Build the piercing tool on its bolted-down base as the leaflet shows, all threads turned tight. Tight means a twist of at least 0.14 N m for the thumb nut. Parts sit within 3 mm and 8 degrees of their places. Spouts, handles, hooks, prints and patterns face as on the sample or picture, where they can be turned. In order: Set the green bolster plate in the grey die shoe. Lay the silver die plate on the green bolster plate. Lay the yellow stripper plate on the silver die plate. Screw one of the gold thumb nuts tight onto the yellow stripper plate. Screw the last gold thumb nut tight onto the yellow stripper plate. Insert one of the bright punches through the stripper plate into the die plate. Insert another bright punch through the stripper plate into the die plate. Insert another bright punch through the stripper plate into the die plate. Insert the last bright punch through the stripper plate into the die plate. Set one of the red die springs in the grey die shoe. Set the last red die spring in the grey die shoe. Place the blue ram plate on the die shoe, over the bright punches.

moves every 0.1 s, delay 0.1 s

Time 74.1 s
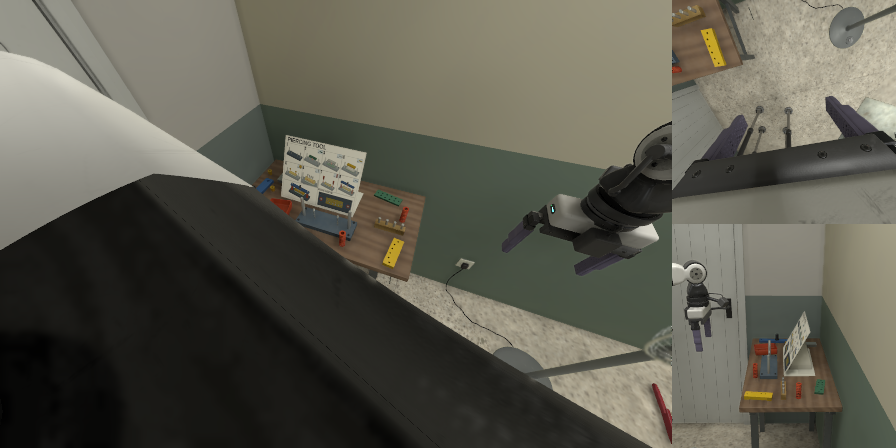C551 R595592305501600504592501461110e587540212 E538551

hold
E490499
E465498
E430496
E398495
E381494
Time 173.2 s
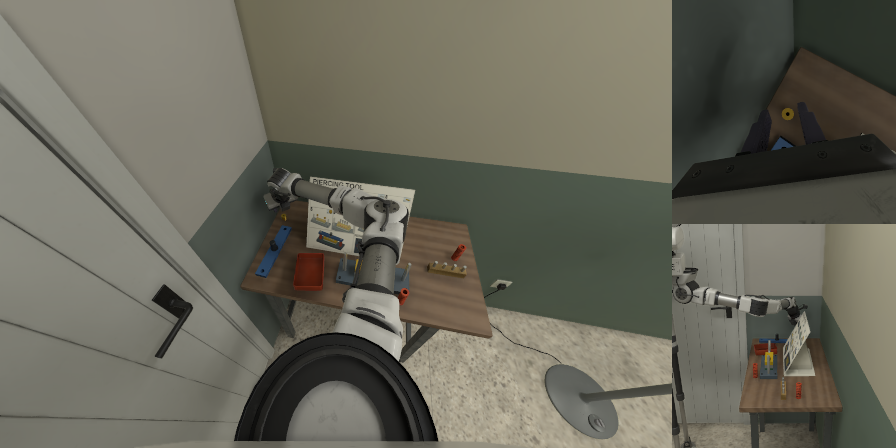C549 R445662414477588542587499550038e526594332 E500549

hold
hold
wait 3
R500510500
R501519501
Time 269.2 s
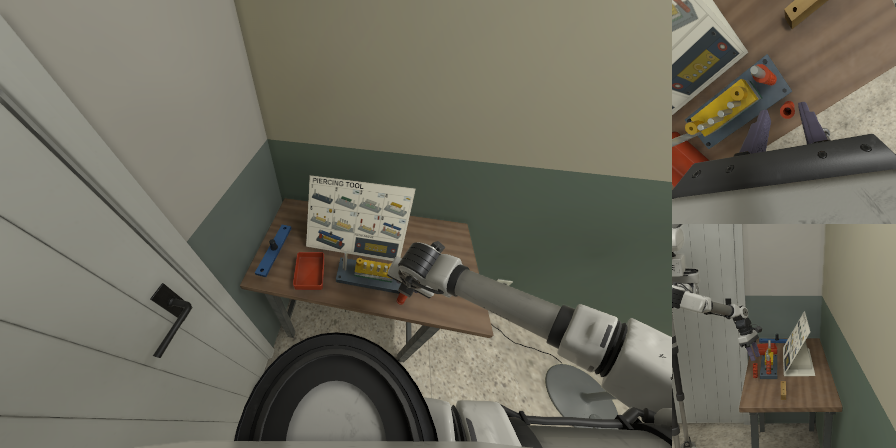C549 R552651325519594528583500445041e588560241 E500549

hold
hold
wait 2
R500510500
R500521499
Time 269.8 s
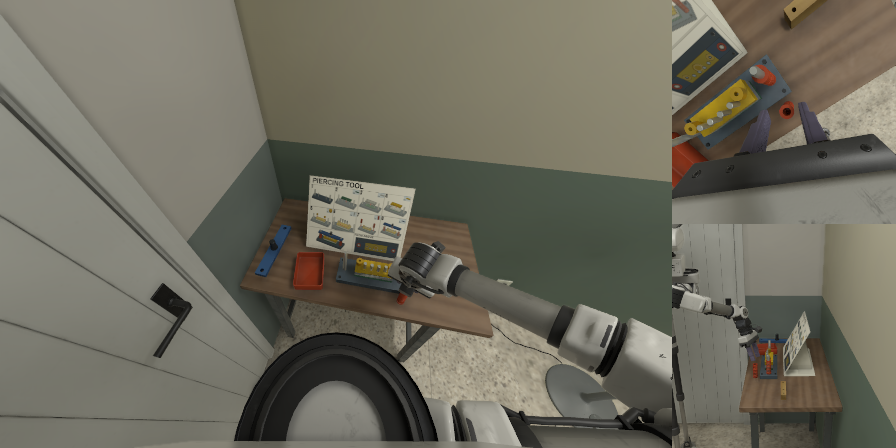C549 R552651325519594528583500444041e588560240 E500549

R500529499e504520505
R500530500e504520506
R500524500
R500514500
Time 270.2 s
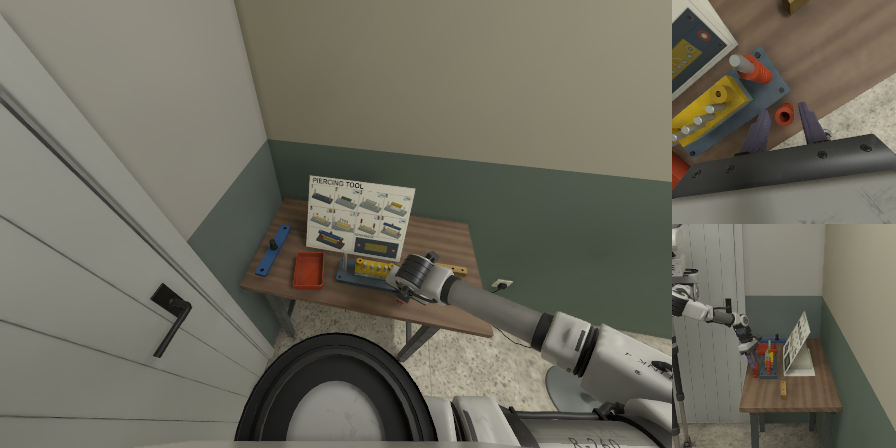C549 R552662325519594528583500445041e589567243 E500549

R500506500
hold
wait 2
R500500500500500500460
hold
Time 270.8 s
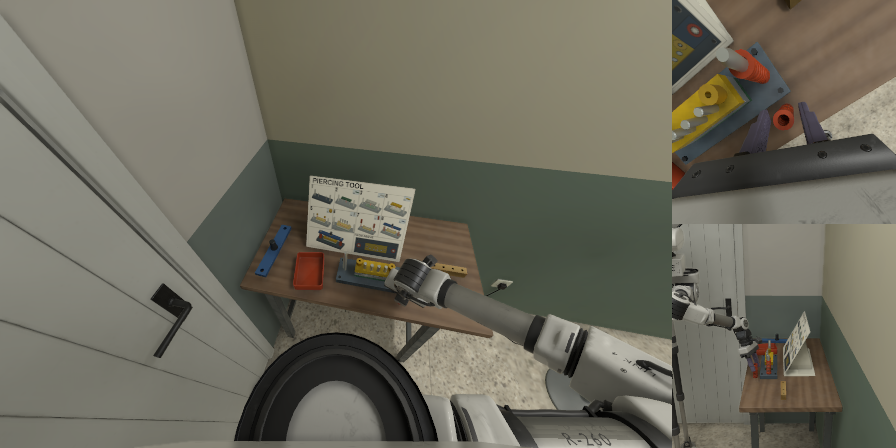C549 R552665325519594528583500444041e590570243 E500549

hold
hold
hold
hold
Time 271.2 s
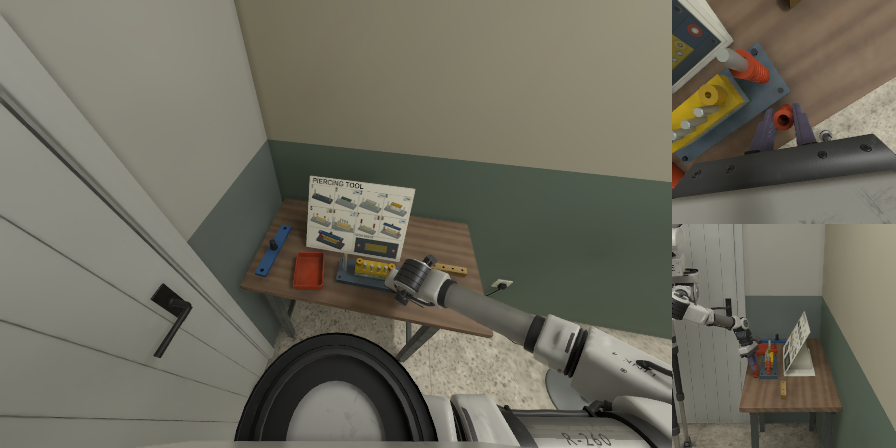C549 R552665325519594528583500444024e590570243 E500549

R500496500
R500490500
R500479500
R499468500
R497460501
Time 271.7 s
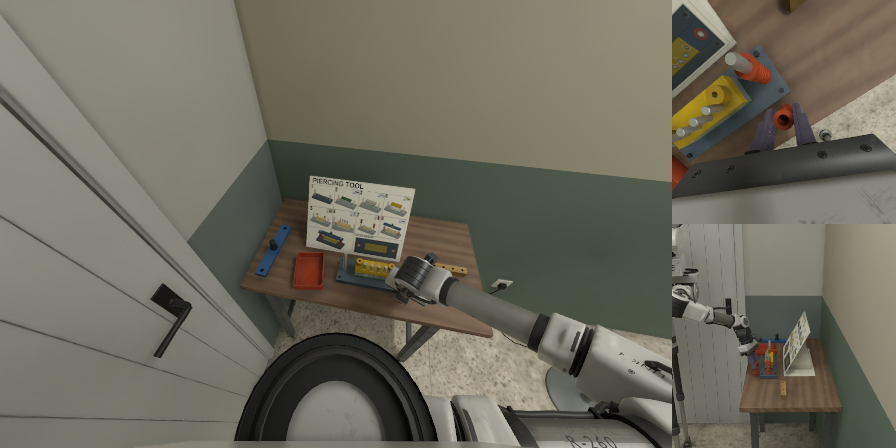C549 R552659325519594528583500444024e589564242 E500549

R494460503500499500500e495468495
R490463505500498500500e494471501
R486467507500497500500e494476507
R480470510500497500500e496481513
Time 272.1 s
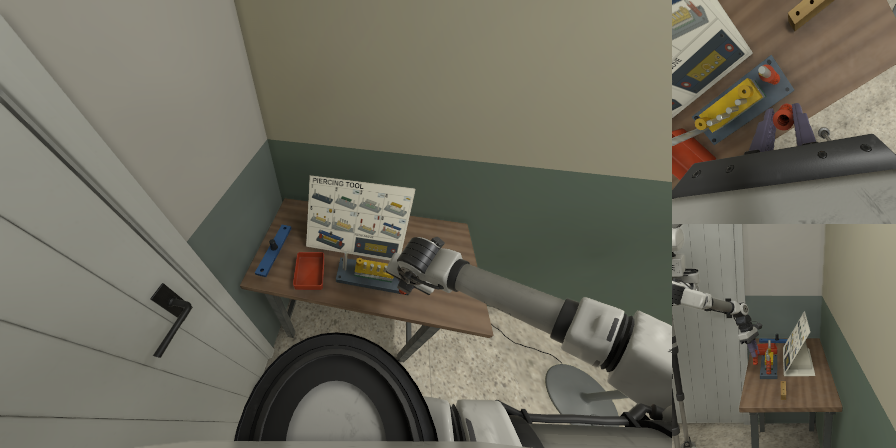C549 R550645326518594528584500445024e587555241 E500549

R475475513500496500500e496486522
R470479515500496500500
R464483518500495500500e501506535
R457486521500494500500e501515546
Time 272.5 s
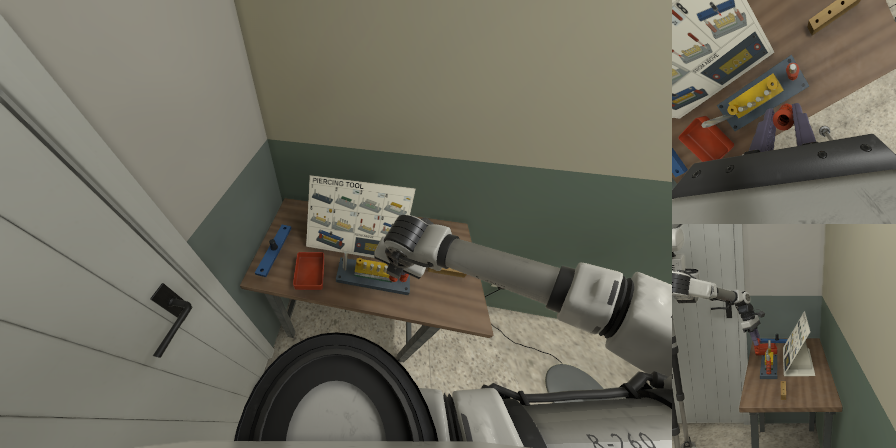C549 R538634332517594529587500450024e586549253 E500549

R449489525500492500500
R447491526500492500500
R452492523500493500500
R465497516500495500500
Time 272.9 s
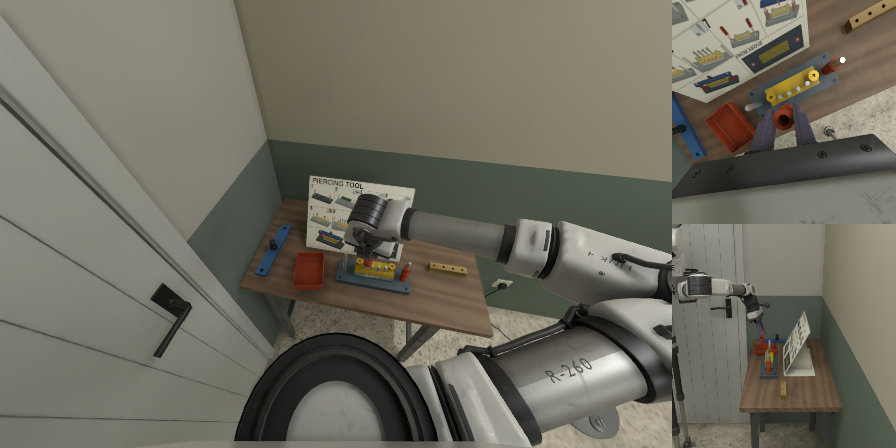C549 R521630340514594531591500458024e583552271 E500549

R480504510501497500500
R491508504501498500500
hold
R500501500
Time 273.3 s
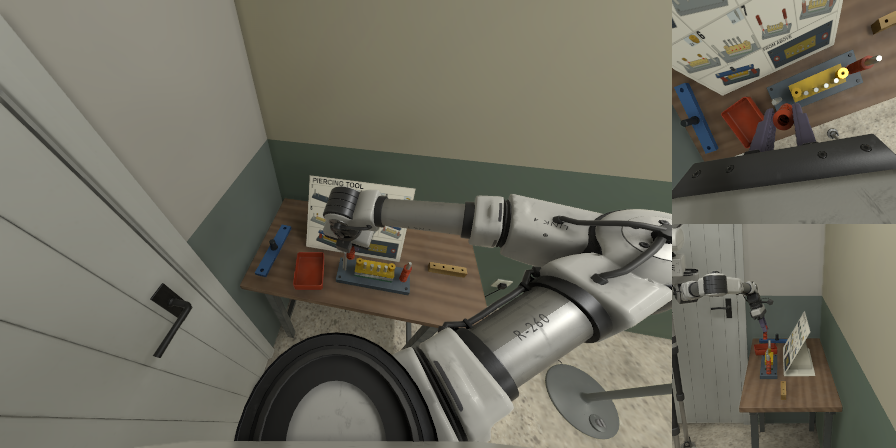C549 R510631345513594532593500463024e579553283 E500549

hold
hold
hold
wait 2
R497500507
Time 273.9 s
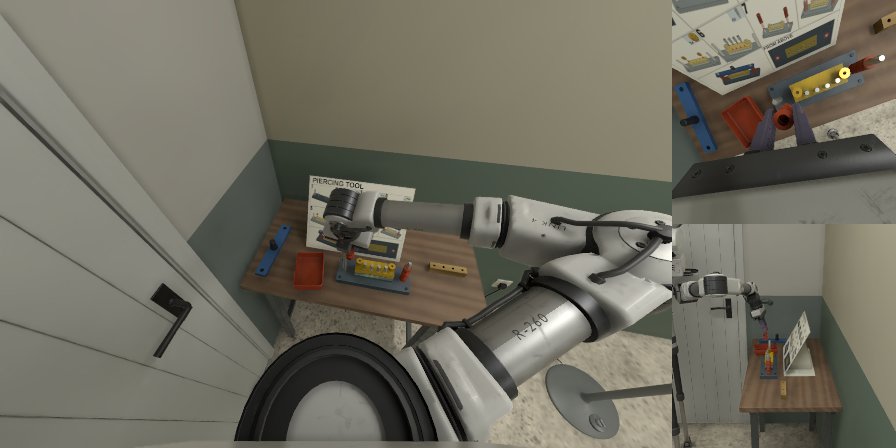C549 R511631345512594532593500463024e579553283 E500549

R493500513
R492502516499501500500
R493504513
R497505507500500500500
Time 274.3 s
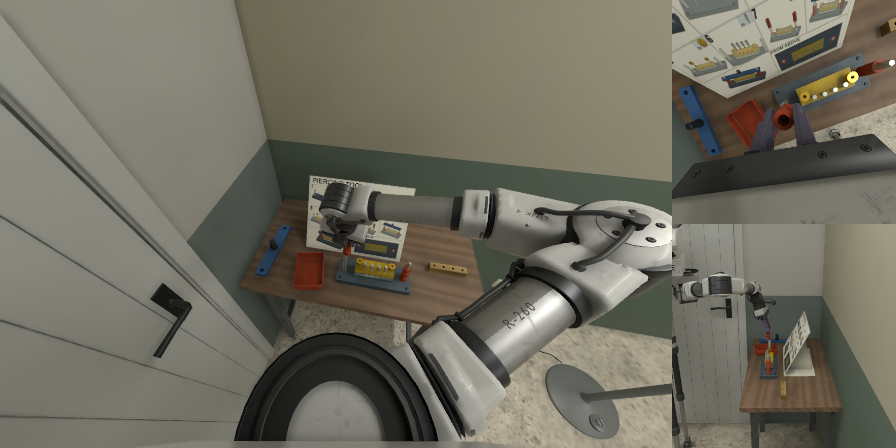C549 R508632351513594531593500463024e577554289 E500549

R499506503
R500507500
R499507500
hold
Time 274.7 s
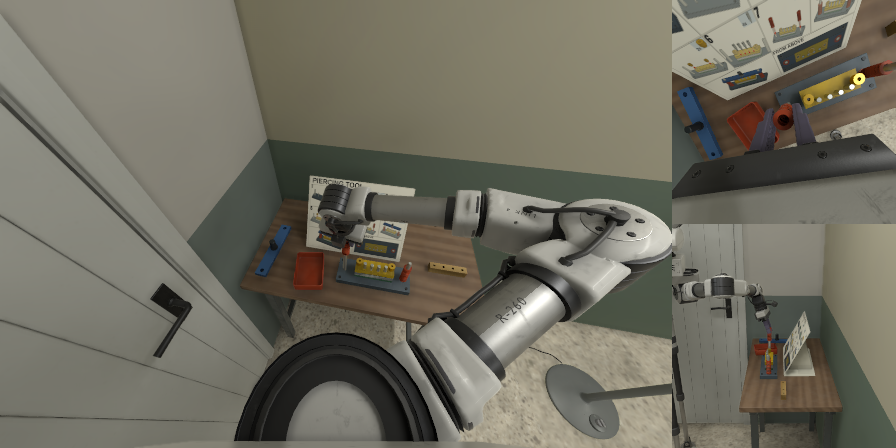C549 R508634351513594531593500463024e577556290 E500549

R500501500
hold
hold
hold
R499509500
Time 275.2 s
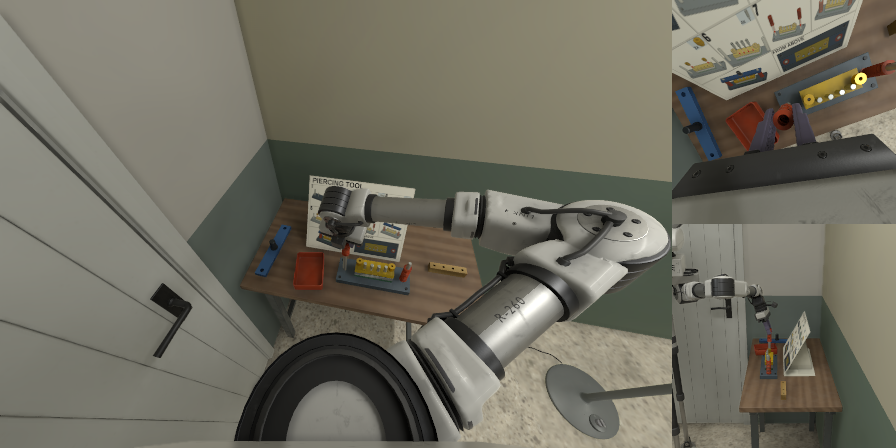C549 R508635351513594531593500463024e577556290 E500549

R499518500
R500527500
R501530500
R500532500
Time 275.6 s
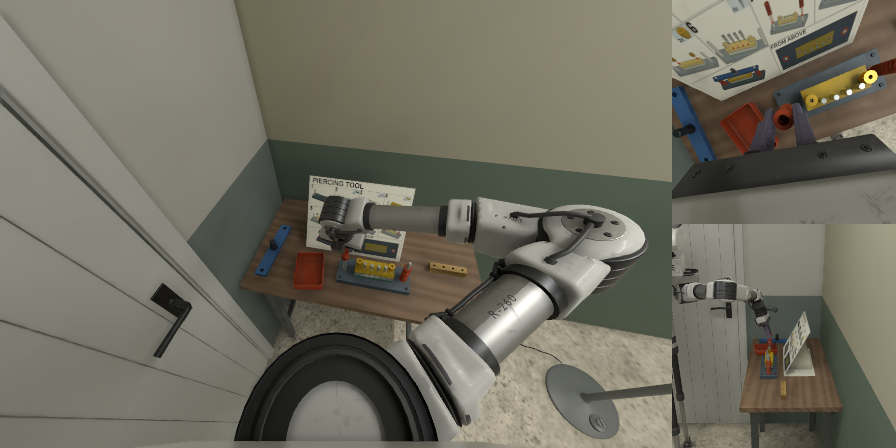C549 R508645351513594531593500463024e576562293 E500549

R500531500
R500527500
R500522500
R500515500
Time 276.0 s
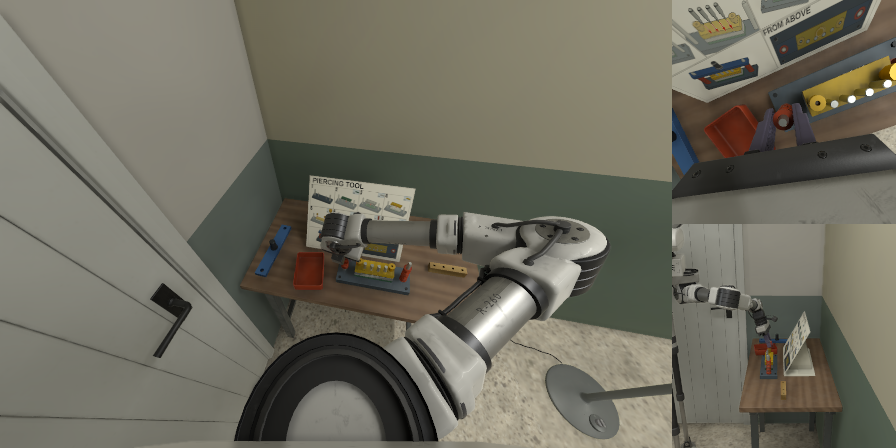C549 R508655351513594531593500463024e576568295 E500549

R500509500
R500503500
R500501500
hold
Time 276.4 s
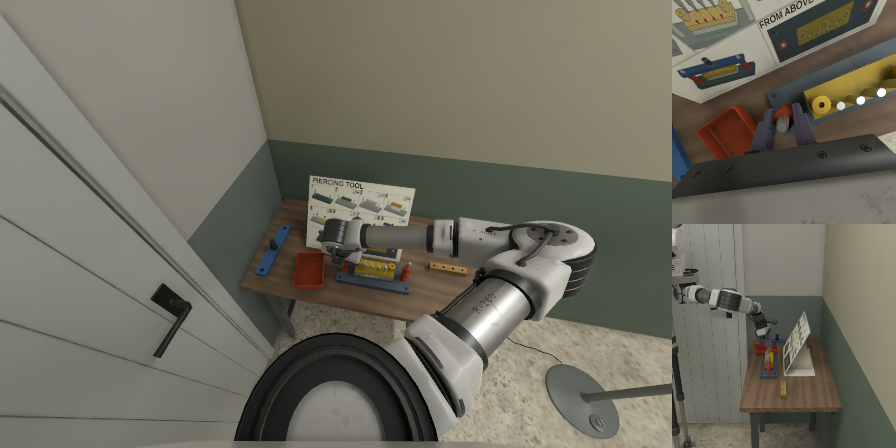C549 R508659352513594531593500463024e576571296 E500549

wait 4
R500500500
R500502500
R500505500
R500500500
hold
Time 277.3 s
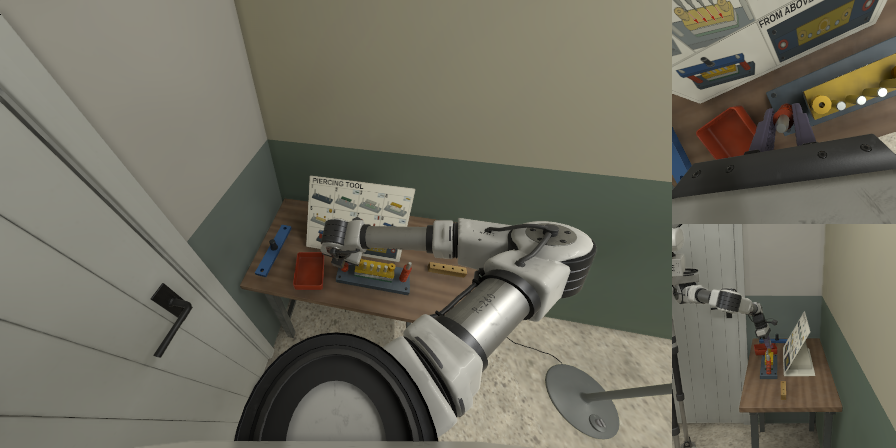C548 R508659352513594531593500463024e576571296 E500549

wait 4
R500500500500500500512
hold
hold
hold
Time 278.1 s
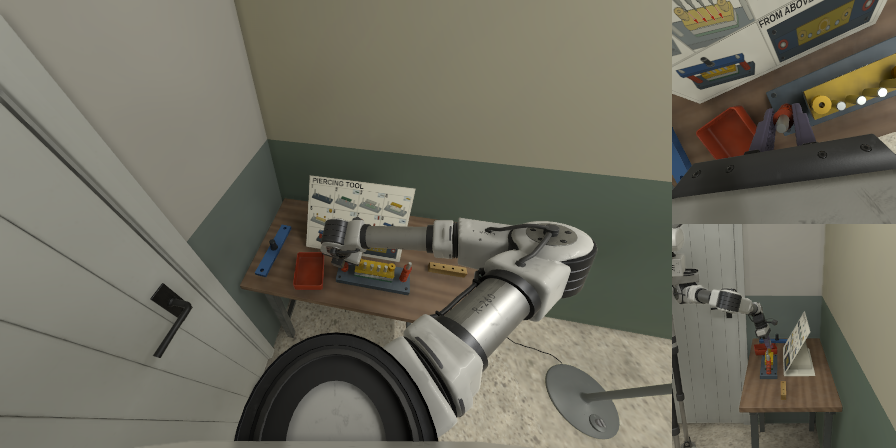C549 R508659352513594531593500463028e576571296 E500549

hold
R500494500
R500484500
R500469498
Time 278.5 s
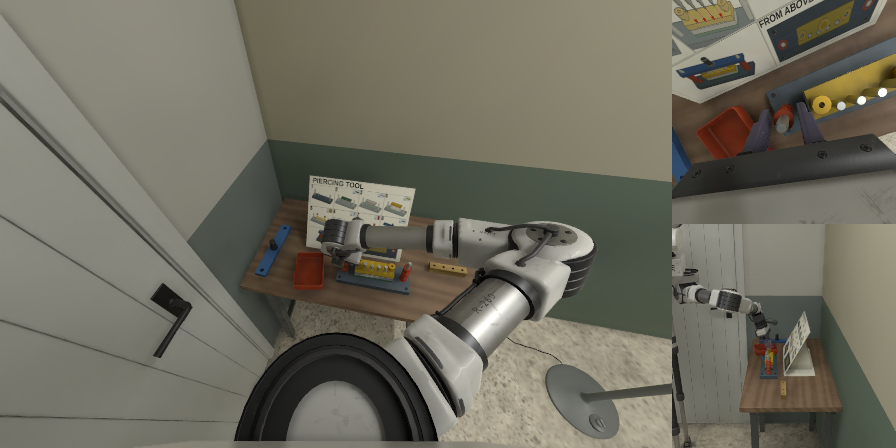C549 R508658352513594531593500463036e576571296 E500549

R499456496500498500500
R497457489501495500500
R496468482501492500500
R488483481501488499500
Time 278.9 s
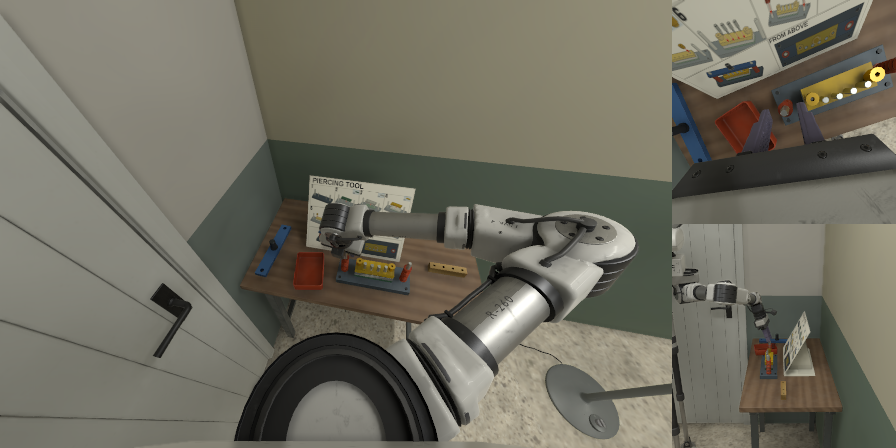C548 R507642349511594533594500467036e578560289 E500549

R478493488502483499500
R462498501503478499500
R449500516504475500500
R440500527505473500500e470504545
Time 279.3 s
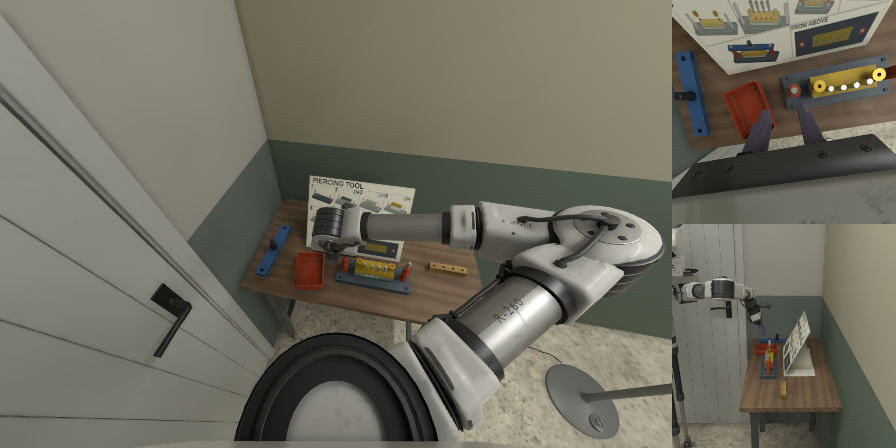C548 R496639346504593538600499492036e574559296 E500549

R436501533505472501500
R436500535504472501500
R436499535504472502500
R440500533504474502500
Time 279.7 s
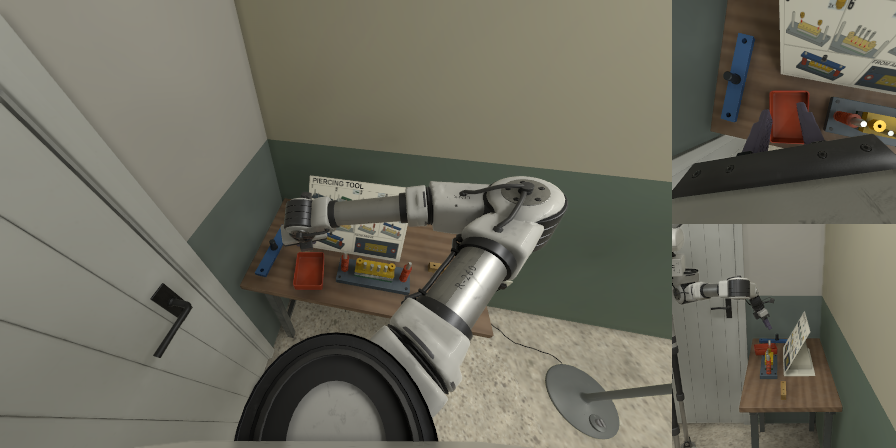C548 R471639359488590541596499530036e560562313 E500549

R446502529504477502500
R455508524503481502500e471510523
R463514520503484502500
R472523515502488502500
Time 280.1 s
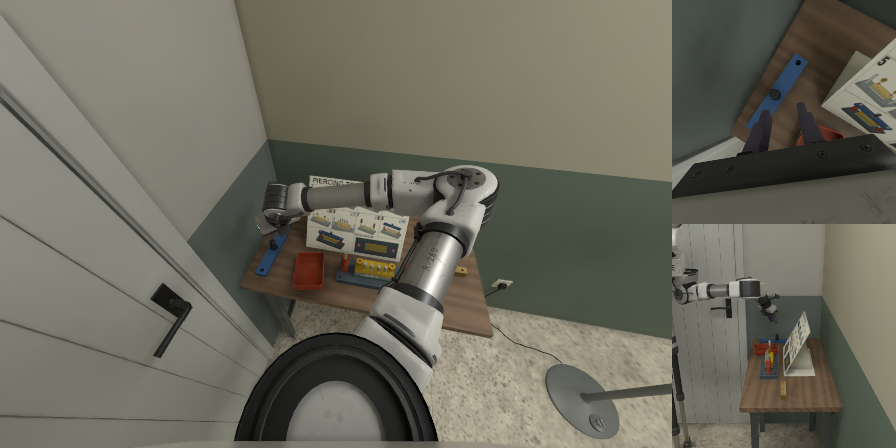C549 R450641370474588539582499557036e548566323 E500549

R480532511501492502500
R488532506501495501500
R495526503
R499515501
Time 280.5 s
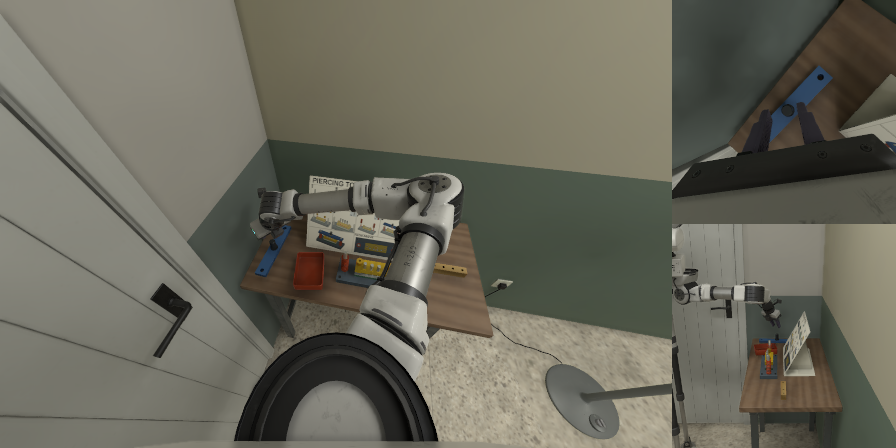C549 R443651373468587538576499565036e544573326 E500549

hold
R500501500
hold
hold
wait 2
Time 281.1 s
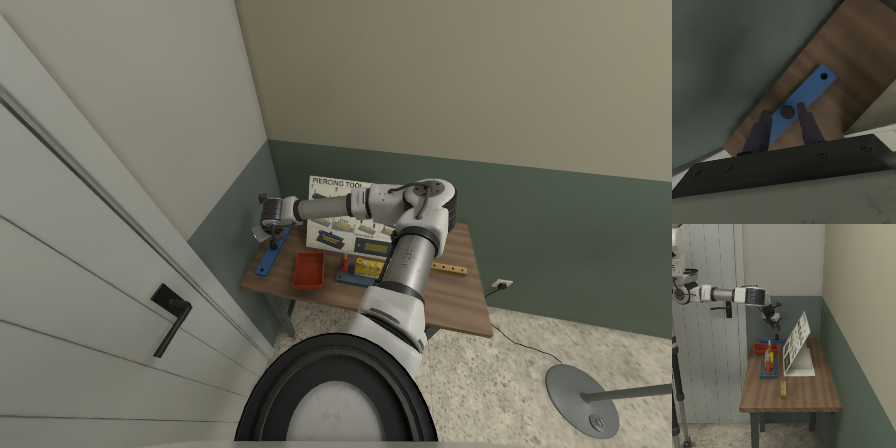C549 R443655374468587538575499566036e544576327 E500549

R499507502
R498515505
R498524504
R499526502
R500521500
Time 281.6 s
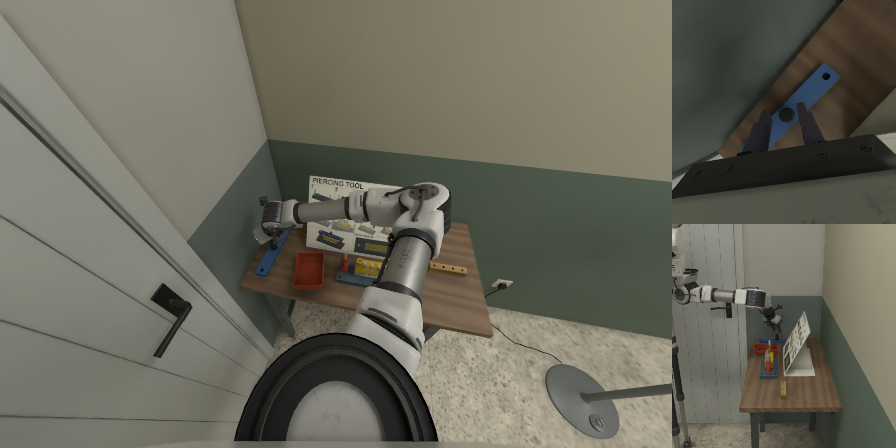C549 R442662375468587538575499566036e542582327 E500549

R500513500
hold
R500502499
R500500500
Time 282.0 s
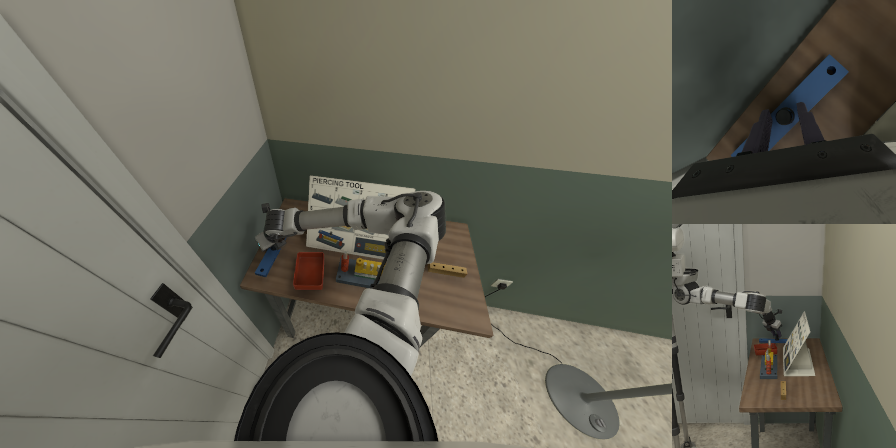C549 R442666375468587538575499566036e542584327 E500549

hold
hold
R500500500500500500464
hold
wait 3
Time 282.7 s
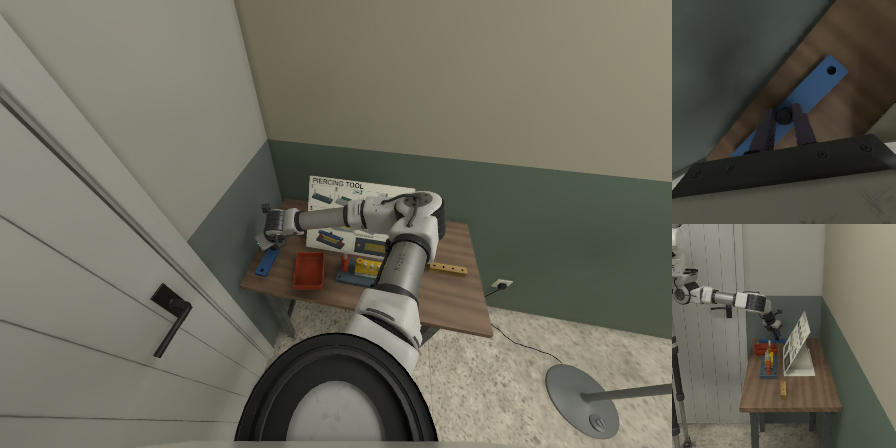C549 R442666375468587538575499566020e542584327 E500549

hold
R500497500
R500492500e499491501
R500481500
R500465500
R500449500
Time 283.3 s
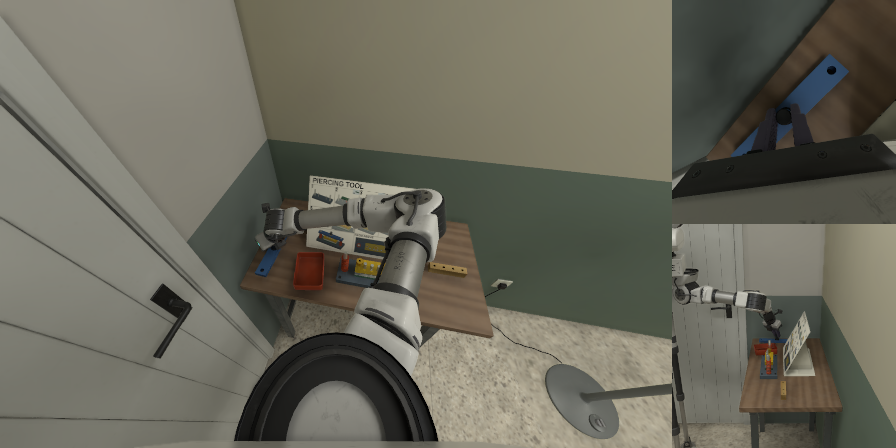C549 R442665374469587537576499565020e541582327 E500549

R502435499501501501500
R504434497501502501500
R506441494501504501500e508466491
R509455489501507501500e508471490
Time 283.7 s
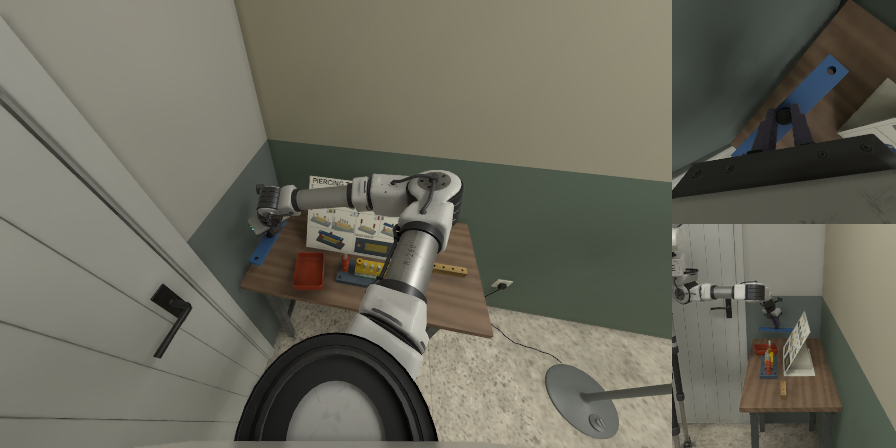C549 R443644374469587537576500565020e544569326 E500549

R512464485502511501500
R517474481502514500500
R522484477501516500500
R529492476500520501500
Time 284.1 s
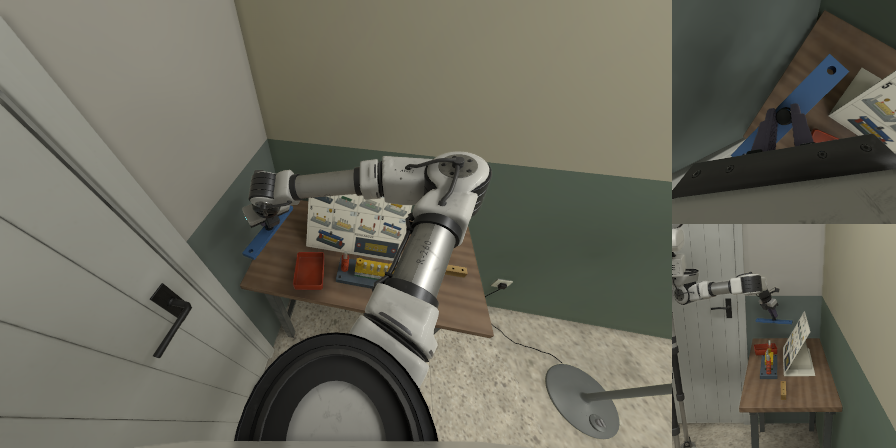C549 R447630368474587542585499553020e548559322 E500549

R536495478501523501500
R545495483501527500500
R553495487501529500500
R561495492501532500500
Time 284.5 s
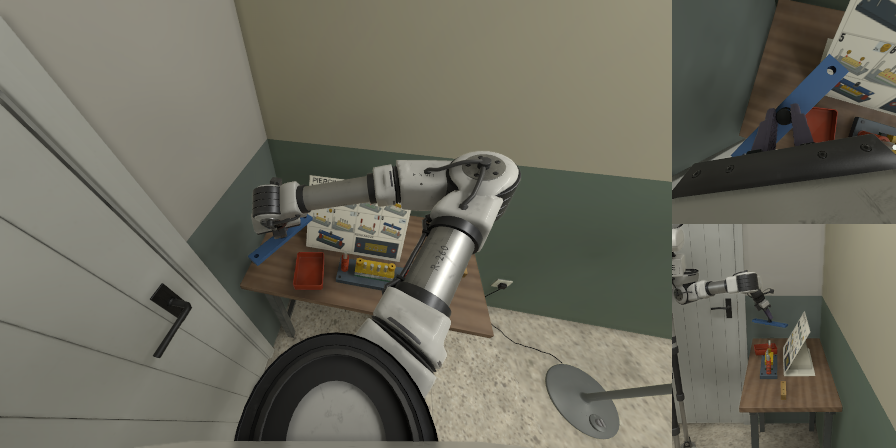C549 R464630359491587548598499519020e557556314 E500549

R568496496501534500500
R572496498501535500500e528495469
R574496498501536500500e526496468
R570496497500534500500e523496469
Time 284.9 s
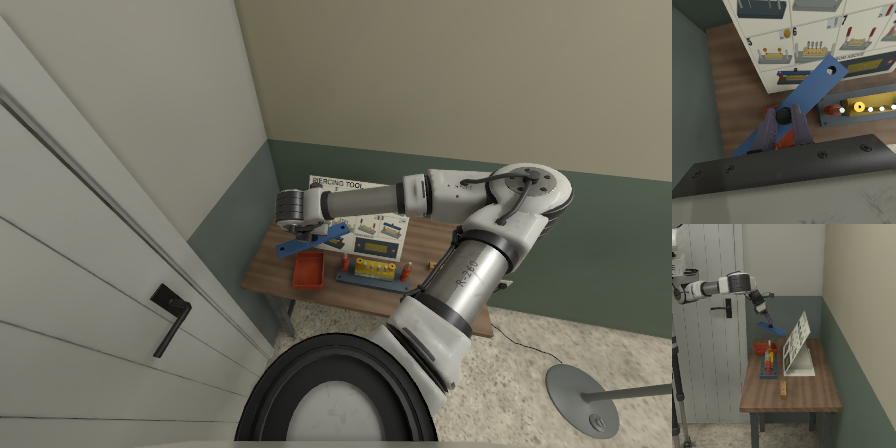C549 R490630358513587548596500473020e568555303 E500549

R563496497500531500500e519496472
R552496497501526500500e514497477
R542497497501521499500e510498483
R528500498501514499500e506500490
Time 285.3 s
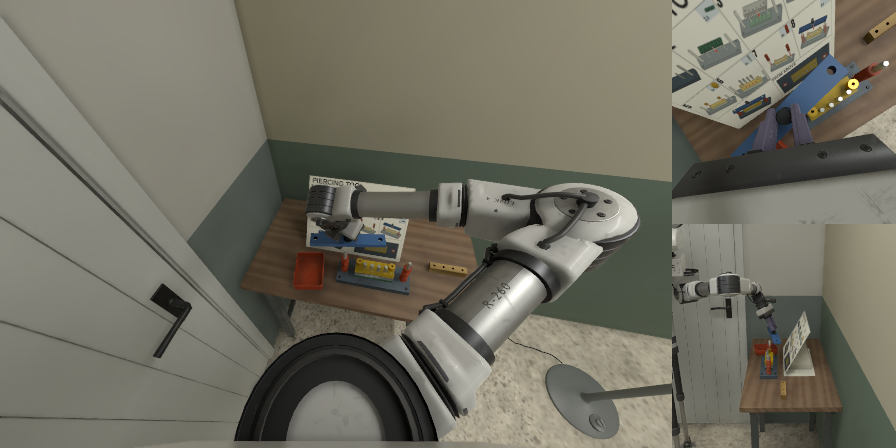C549 R514630356531587538577501437020e574555293 E500549

R515503499501508499500e502502497
R505504499e500502500
R501501499500501500500e500501500
Re499498500
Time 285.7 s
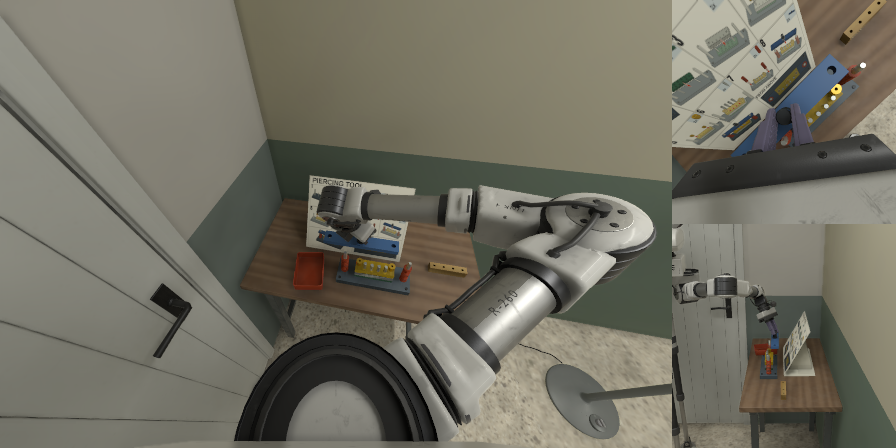C549 R520633356535587535570500429020e575556293 E500549

hold
hold
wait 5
R499494498
hold
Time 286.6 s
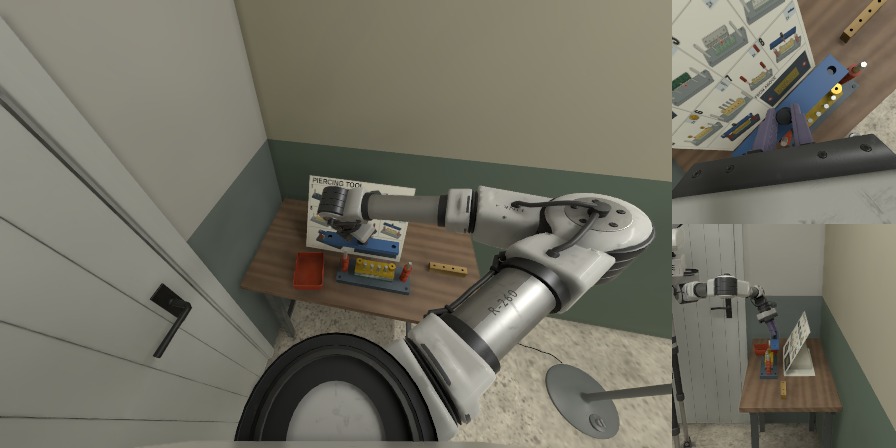C549 R520633356535587535570500429020e575556293 E500549

hold
hold
R505496494501500499500
R511496489
